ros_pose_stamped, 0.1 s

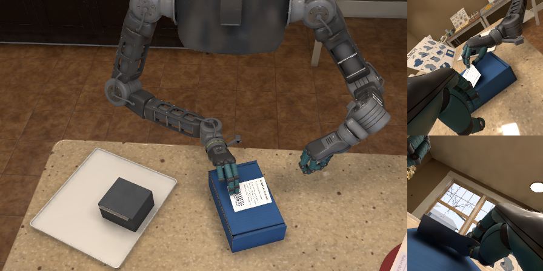R 474 31 109, 81 25 -53, 51 15 85, 0, tips 15 41 123, 23 52 125, 7 52 125, -10 43 55. L 413 256 157, 3 -5 -100, -29 95 -6, 20, tips 15 -29 124, 24 -64 126, 6 -64 125, -10 -40 66. Base. Camera 1222 31 1150, -67 -7 -74, -8 100 -2
right_pose: {position: {x: 0.4735, y: 0.0308, z: 0.1095}, orientation: {x: 0.522, y: 0.701, z: 0.391, w: 0.287}}
right_gripper: {position: 0.0000}
right_thumb: {thumb_x: 0.0149, thumb_y: 0.0407, thumb_z: 0.1231}
right_index: {index_x: 0.0231, index_y: 0.0520, index_z: 0.1250}
right_middle: {middle_x: 0.0069, middle_y: 0.0518, middle_z: 0.1253}
right_ring: {ring_x: -0.0100, ring_y: 0.0429, ring_z: 0.0554}
left_pose: {position: {x: 0.4128, y: 0.2556, z: 0.1568}, orientation: {x: -0.148, y: 0.988, z: -0.027, w: 0.013}}
left_gripper: {position: 0.0204}
left_thumb: {thumb_x: 0.0148, thumb_y: -0.0289, thumb_z: 0.1241}
left_index: {index_x: 0.0239, index_y: -0.0644, index_z: 0.1255}
left_middle: {middle_x: 0.0062, middle_y: -0.0642, middle_z: 0.1250}
left_ring: {ring_x: -0.0104, ring_y: -0.0403, ring_z: 0.0665}
base: {forward: 0.0000, left: 0.0000, turn_left: 0.000}

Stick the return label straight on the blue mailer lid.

right_pose: {position: {x: 0.4725, y: 0.0248, z: 0.1015}, orientation: {x: 0.522, y: 0.703, z: 0.390, w: 0.286}}
right_gripper: {position: 0.0004}
right_thumb: {thumb_x: 0.0140, thumb_y: 0.0481, thumb_z: 0.1204}
right_index: {index_x: 0.0223, index_y: 0.0481, index_z: 0.1234}
right_middle: {middle_x: 0.0064, middle_y: 0.0479, middle_z: 0.1232}
left_pose: {position: {x: 0.4129, y: 0.2556, z: 0.1567}, orientation: {x: -0.148, y: 0.988, z: -0.027, w: 0.013}}
left_gripper: {position: 0.0205}
left_thumb: {thumb_x: 0.0149, thumb_y: -0.0287, thumb_z: 0.1242}
left_index: {index_x: 0.0240, index_y: -0.0646, index_z: 0.1256}
left_middle: {middle_x: 0.0062, middle_y: -0.0644, middle_z: 0.1251}
left_ring: {ring_x: -0.0104, ring_y: -0.0403, ring_z: 0.0666}
base: {forward: 0.0001, left: 0.0000, turn_left: 0.000}
